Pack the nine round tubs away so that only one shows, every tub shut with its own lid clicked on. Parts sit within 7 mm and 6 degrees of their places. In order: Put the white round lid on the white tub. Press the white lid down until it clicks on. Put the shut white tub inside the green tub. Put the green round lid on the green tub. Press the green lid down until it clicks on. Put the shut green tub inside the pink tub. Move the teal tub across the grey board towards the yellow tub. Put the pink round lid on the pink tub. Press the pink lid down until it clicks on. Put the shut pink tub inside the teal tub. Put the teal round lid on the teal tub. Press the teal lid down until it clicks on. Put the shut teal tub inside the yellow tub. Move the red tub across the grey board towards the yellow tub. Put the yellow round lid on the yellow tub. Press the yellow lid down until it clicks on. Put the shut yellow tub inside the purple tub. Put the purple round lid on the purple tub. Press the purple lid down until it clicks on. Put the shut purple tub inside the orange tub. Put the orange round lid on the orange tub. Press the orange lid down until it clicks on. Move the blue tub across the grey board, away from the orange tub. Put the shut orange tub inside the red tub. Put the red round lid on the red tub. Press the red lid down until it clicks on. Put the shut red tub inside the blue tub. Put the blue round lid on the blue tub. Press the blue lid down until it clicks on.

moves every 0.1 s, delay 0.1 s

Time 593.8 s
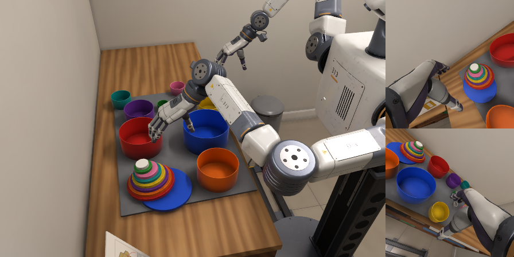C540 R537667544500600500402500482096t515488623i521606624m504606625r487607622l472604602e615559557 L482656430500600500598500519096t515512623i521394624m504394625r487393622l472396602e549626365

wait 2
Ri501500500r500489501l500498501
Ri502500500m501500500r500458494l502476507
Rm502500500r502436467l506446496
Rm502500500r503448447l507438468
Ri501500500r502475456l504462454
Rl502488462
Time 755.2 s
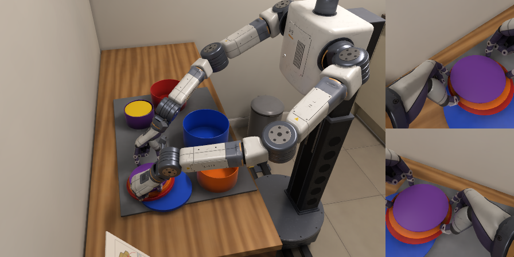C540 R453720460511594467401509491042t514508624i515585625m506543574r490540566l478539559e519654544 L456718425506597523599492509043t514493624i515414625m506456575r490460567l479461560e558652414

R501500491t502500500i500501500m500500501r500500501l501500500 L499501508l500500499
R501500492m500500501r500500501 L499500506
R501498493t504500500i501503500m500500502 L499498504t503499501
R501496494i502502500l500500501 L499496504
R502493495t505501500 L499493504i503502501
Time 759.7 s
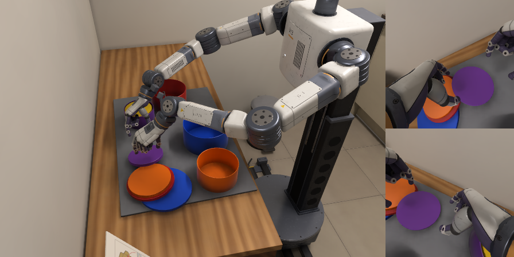C540 R440716497518588456407501463046t515505624i515589626m506543575r490540566l479539560e514656581 L454708462497600508593500537046t515495624i515411625m506456574r490460566l478461560e549648424

R500516494 L502512491498499499500
R500508497 L501507497
hold
L500500500
hold
hold
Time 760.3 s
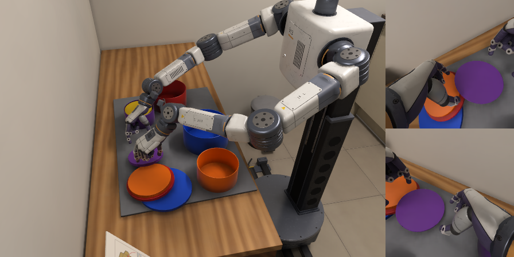C540 R440720495519587455407501463047t515505624i515589626m506543574r491540566l479539560e515658577 L454712460498600507592500538046t516495624i515411625m506456574r490460566l478461560e549649424

hold
R501508497t500503500i500499500 L501507498t499497500i500503500
R502515495499500501500t501506500i501495500m500500497r500500498l500500498 L501514497t500494500i501506500m500500497r500499498l501499498
R503519494t500502500i500499500m500500499r499500500l500499500 L502519497t500497500i500502500m500500499r500499500l501500500
R502515494t500506500i500495500m500500498r500500499l500500499 L501516498t500501500m500500501r500500501
R501511495t500499500i500500499m500500502r500500501l500500501 L500513500t500502500m500500502l500500501
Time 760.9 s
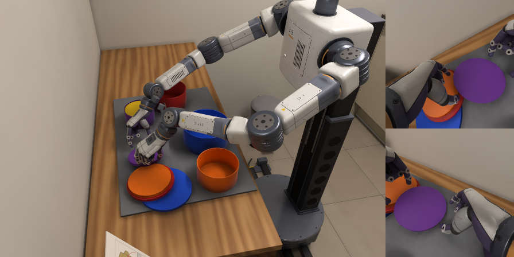C540 R441726493519587454407500462041t515509624i515586626m506543573r490540565l479539559e516661573 L455717459498600507592499538041t515491624i515414625m506456573r490459566l479461559e550652424

R502508495 L499510501499500500500m500500501
R503504493i500502500 L498506505
R503500491 L497504508
R504499489t500499500 L496503510
R504498490 L496502510e495498508
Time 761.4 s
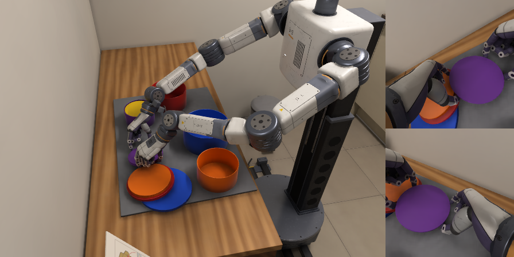C540 R442727490518587454407500463043t513507624i515587625m506543575r490540566l479539560e517662571 L454720461498600506592500538043t513493624i514414625m506456574r490460566l479461560e549653428

R504497491
R503496492 L498498507
R502494493 L499496506i502501500
R503492494t505500501i503498501e497494503 L499493506t506499501
R503488494t506501501 L500490506t506498501i503502501
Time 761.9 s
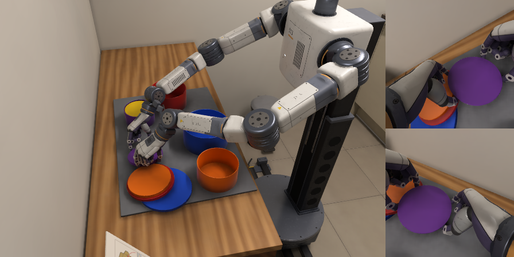C540 R442726489518587455407500463044t510507624i513588625m506543575r490540566l479539560e516661571 L453719461498600505592500539045t510494624i513413625m506456574r490460566l479461560e548652428

R503485495t507501501i504497500 L500487506t507498501
R503484494t506503500i502497500m500500499 L500487506t507499501i503503501
R503486494t505506500i502495500m500500497r500500498l500500498 L499488506t506495500i502508500m500500498r500500498l500500499
Rr500500497l501500497 Lt505495500m500500497r500500497l500500497
Rm500500497 L499496506m500500497l501500497
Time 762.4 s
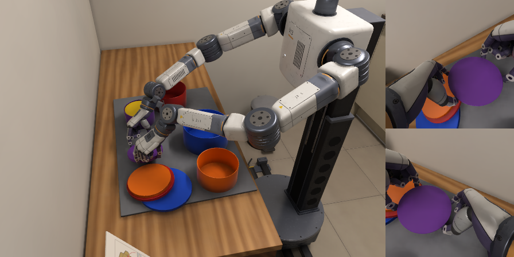C540 R442721490518587455407500463042t510508624i513587625m506544572r490540564l479539558e515658575 L453714461498600505592500539044t510494624i513414625m506456573r490460565l478461558e548650427

Rt505503501i502496501m500500497r500500497l501500497 Li502505500m500500497r500500497
R502497494t505502501i502497501m500500497r500501498l500501498 Lm500500497r500500497l501499498
Rt505501500i502498500 L500500506
R502493495t505504500i502495500 L500496507m500500497r500499498l500499498
R502487496m500500499r499501499 L499490508t505496501i502504501
